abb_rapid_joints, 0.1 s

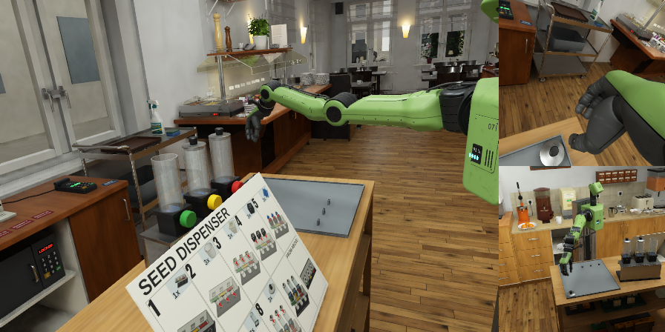R joints 77 48 26 -69 30, 571 -709 191, 15 4 -99, 32 -95 2, 32, tips 15 23 124, 24 71 125, 6 71 125, -10 40 66. Torso joints 684. Base. Camera 631 680 519, -2 -95 -30, -100 5 -8
MoveAbsJ [77.0,48.1,26.0,-69.4,30.1], vmax, fine, tool0;
g_MoveTo 32.1;
Set_thumb [15.0,23.4,123.9];
Set_index [23.6,70.5,124.9];
Set_middle [6.2,70.6,125.0];
Set_ring [-9.9,40.4,66.3];
Set_torso [684.2];
Set_base [0.0,0.0,0.0];

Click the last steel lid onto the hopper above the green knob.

MoveAbsJ [77.0,48.2,26.7,-70.0,30.1], vmax, fine, tool0;
Set_thumb [15.1,23.5,124.0];
Set_index [23.7,70.7,124.9];
Set_middle [6.2,70.7,125.0];
Set_ring [-9.9,40.4,66.4];
Set_torso [656.3];
